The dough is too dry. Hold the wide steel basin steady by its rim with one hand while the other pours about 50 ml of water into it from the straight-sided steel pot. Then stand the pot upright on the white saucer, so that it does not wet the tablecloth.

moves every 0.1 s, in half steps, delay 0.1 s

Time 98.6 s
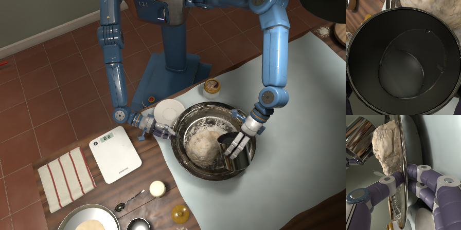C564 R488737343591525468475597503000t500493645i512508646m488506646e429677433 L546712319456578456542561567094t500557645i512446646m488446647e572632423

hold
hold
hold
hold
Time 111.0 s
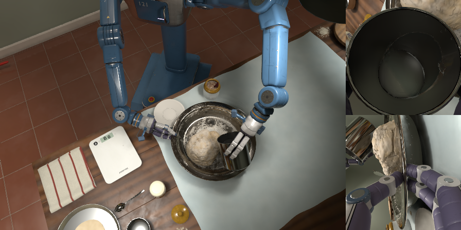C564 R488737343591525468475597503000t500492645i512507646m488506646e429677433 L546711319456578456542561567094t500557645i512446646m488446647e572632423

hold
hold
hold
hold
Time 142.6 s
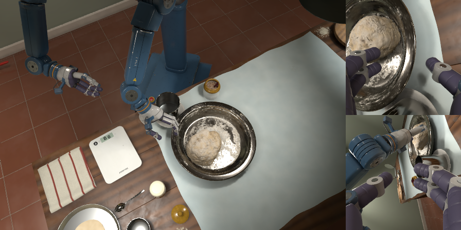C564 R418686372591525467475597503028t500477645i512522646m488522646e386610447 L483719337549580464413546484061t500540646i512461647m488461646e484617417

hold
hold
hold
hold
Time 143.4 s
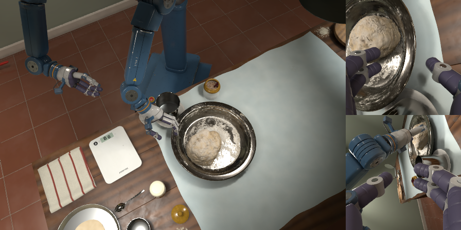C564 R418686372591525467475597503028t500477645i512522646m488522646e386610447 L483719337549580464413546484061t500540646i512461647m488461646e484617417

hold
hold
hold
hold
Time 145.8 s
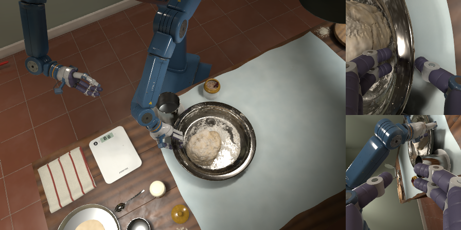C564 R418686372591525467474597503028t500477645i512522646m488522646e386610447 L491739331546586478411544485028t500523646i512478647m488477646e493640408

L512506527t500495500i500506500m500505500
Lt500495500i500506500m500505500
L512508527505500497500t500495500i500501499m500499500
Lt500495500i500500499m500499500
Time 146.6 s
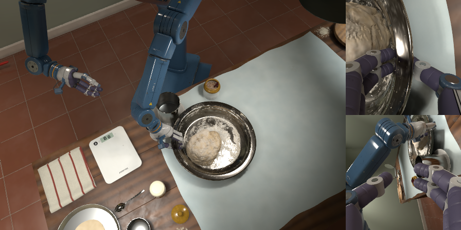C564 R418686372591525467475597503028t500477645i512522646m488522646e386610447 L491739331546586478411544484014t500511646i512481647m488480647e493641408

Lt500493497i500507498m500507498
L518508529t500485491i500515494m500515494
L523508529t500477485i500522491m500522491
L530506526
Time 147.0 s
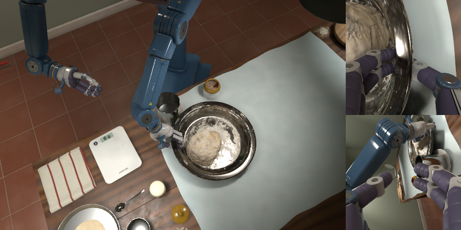C564 R418686372591525467475597503028t500477645i512522646m488522646e386610447 L491739331547586478412544485008t500507645i512482646m488481646e493641408

L535504520503502500500t500480488
L543502513t500481489
L549500508500500503500t500482490
L559498506499500504500
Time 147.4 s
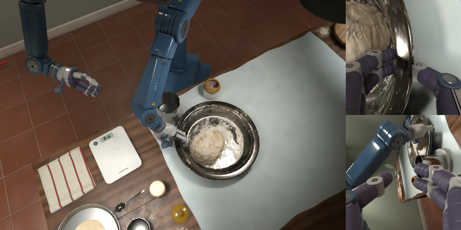C564 R418686372591525467475597503028t500477645i512522646m488522646e386610447 L495740332548585479412546486005t500505642i512483646m488483646e495639407

L563494504496500505500
L570492502
L573492504
L579494509
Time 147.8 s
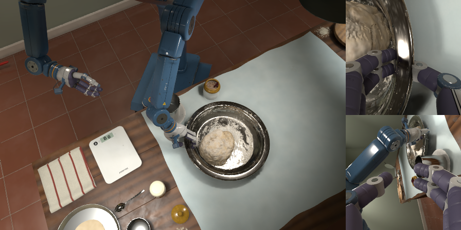C564 R418686372591525467475597503028t500477645i512522646m488522646e386610447 L507739331548585478412546485005t500505643i512484645m488483646e501634405

L580494512
L580494515
L580494515
L579494516
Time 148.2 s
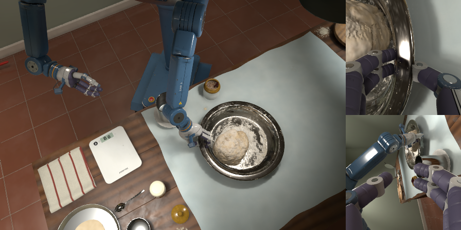C564 R418686372591525467475597503028t500477645i512522646m488522646e386610447 L522740332548585478412545485005t500506643i512484645m488483646e509629403

L579494519
L579494519
L578494520
L578494520
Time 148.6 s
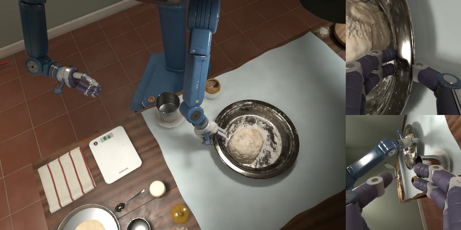C564 R418686372591525467475597503028t500477645i512522646m488522646e386610447 L537740334547585478412545486005t500506643i512484645m488483646e520625401

L577494522
L577494522
L576494524
L577494525
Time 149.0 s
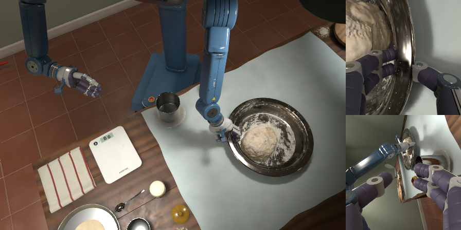C564 R418686372591525467475597503028t500477645i512522646m488522646e386610447 L552739337547585477412545486005t500506643i512484645m488483646e532623401

L576494526t500482491m500520492
L570494524
L561494523
L552494521
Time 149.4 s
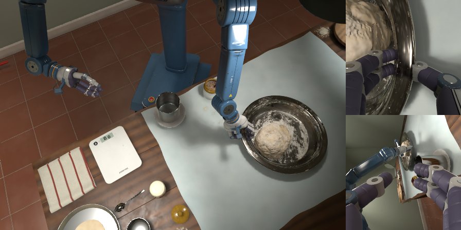C564 R418686372591525467475597503028t500477645i512522646m488522646e386610447 L566739339547585477412545486005t500506643i512484645m488483646e544622403

L545494520
L536494518
L528494517
L520494516
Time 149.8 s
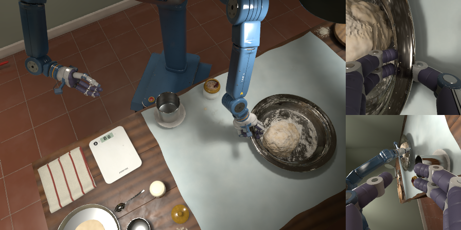C564 R418686372591525467475597503028t500477645i512522646m488522646e386610447 L575739341547585477412545486005t500506643i512484645m488483646e551622405

L516494515
L510494513
hold
hold
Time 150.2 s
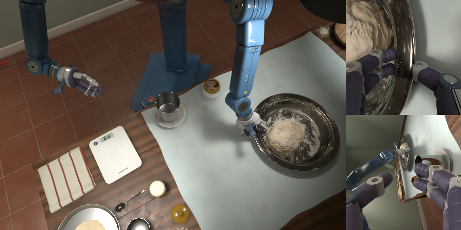C564 R418686372591525467475597503028t500477645i512522646m488522646e386610447 L578739342547585477412545486005t500506643i512485645m488483646e553622405

hold
hold
hold
hold
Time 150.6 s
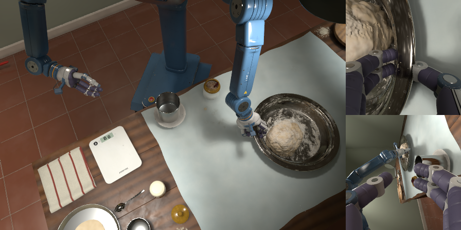C564 R418686372591525467475597503028t500477645i512522646m488522646e386610447 L578739342547585477412545486005t500506643i512485645m488483646e553622405

hold
hold
hold
hold
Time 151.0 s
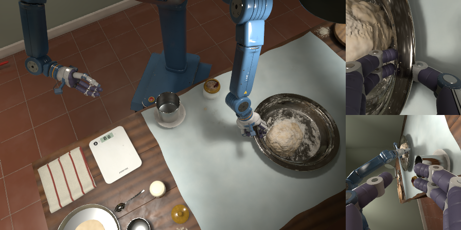C564 R418686372591525467475597503028t500477645i512522646m488522646e386610447 L578739342547585477412545486005t500506643i512485645m488483646e553622405

hold
hold
hold
hold
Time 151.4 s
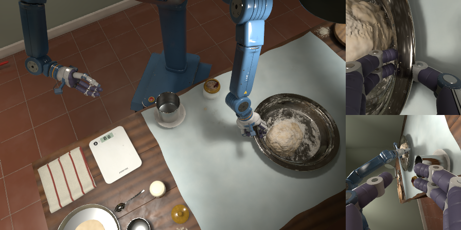C564 R418686372591525467475597503028t500477645i512522646m488522646e386610447 L578739342547585477412545486005t500506643i512485645m488483646e553622405

hold
hold
hold
hold
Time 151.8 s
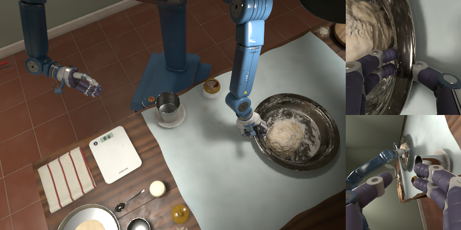C564 R418686372591525467475597503028t500477645i512522646m488522646e386610447 L578739342547585477412545486005t500506643i512485645m488483646e553622405

hold
hold
hold
hold
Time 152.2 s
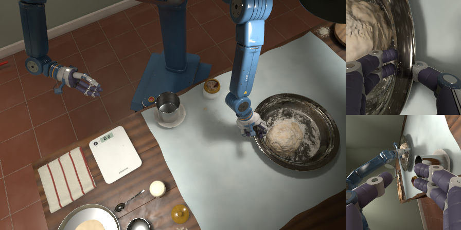C564 R418686372591525467475597503028t500477645i512522646m488522646e386610447 L578739342547585477412545486005t500506643i512485645m488483646e553622405

Lt500482491i500519492m500521491
hold
hold
hold
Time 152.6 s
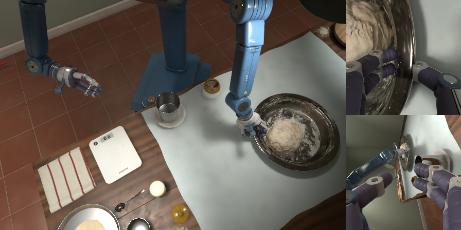C564 R418686372591525467475597503028t500477645i512522646m488522646e386610447 L578739342547585477412545486005t500506643i512485645m488483646e553622405

hold
Lt500479488i500518493m500519493
hold
hold
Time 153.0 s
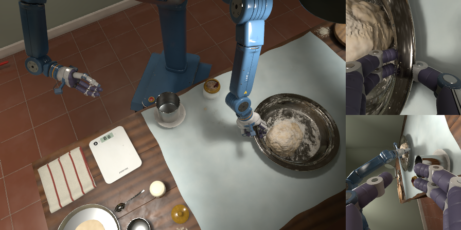C564 R418686372591525467475597503028t500477645i512522646m488522646e386610447 L578739342547585477412545486005t500506643i512485645m488483646e553622405

hold
hold
hold
hold
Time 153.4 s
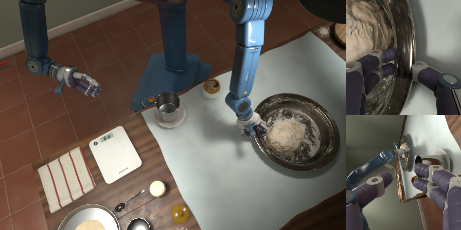C564 R418686372591525467475597503028t500477645i512522646m488522646e386610447 L578739342547585477412545486005t500506643i512484645m488483646e553622405

hold
hold
hold
hold
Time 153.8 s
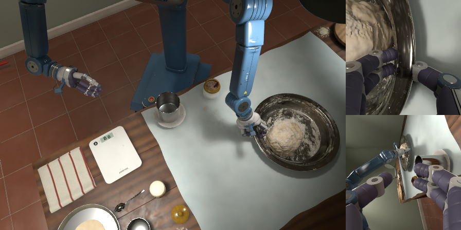C564 R418686372591525467475597503028t500477645i512522646m488522646e386610447 L578739342548585477412545485005t500506643i512484645m488483646e553622405

hold
hold
hold
hold
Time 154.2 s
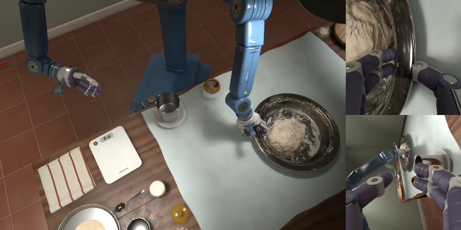C564 R418686372591525467475597503028t500477645i512522646m488522646e386610447 L578739342548585477412545486005t500506643i512484645m488483646e553622405

hold
hold
hold
Lt500482490i500515494m500516494
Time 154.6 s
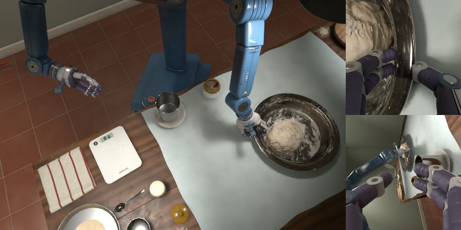C564 R418686372591525467475597503028t500477645i512522646m488522646e386610447 L578739342548585477412545486005t500506643i512484645m488483646e553622405

Lt500492497i500507498m500507498
Lt500501500i500499500m500499500
Lt500502500i500497500m500497500
Lt500503499i500496500m500496500
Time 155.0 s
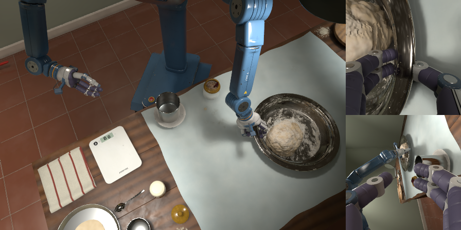C564 R418686372591525467475597503028t500477645i512522646m488522646e386610447 L578739342547585477412545485008t500508644i512484646m488482646e553622405

L501494511500498503500t500519500i500485500m500486500
Lt500532500i500475500m500475500
L504496511t500542500i500466500m500467500
Lt500534500i500470500m500471500
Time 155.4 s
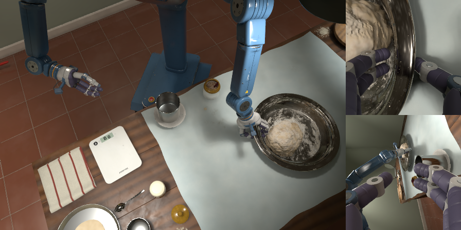C564 R418686372591525467475597503028t500477645i512522646m488522646e386610447 L577739342546586478411543485039t500526645i512470646m488469647e554621406

Lt500520501i500482500m500484500
Li500487500
Li500488499
Li500488498
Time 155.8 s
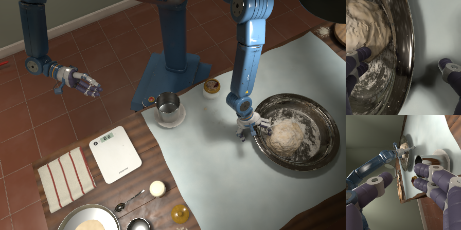C564 R418686372591525467475597503028t500477645i512522646m488522646e386610447 L577739342546586478411543485096t500559645i512448647m488442647e554621406

Li500488498
Li500488498
Li500489498
Li500489498
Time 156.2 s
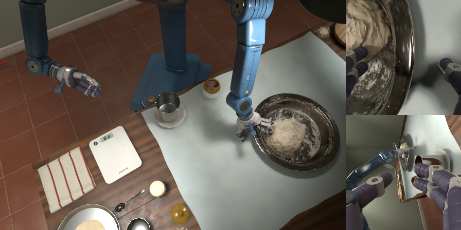C564 R418686372591525467475597503028t500477645i512522646m488522646e386610447 L577739342546586478411543485099t500559646i512444647m488442647e554621406

hold
Li500490498
hold
hold
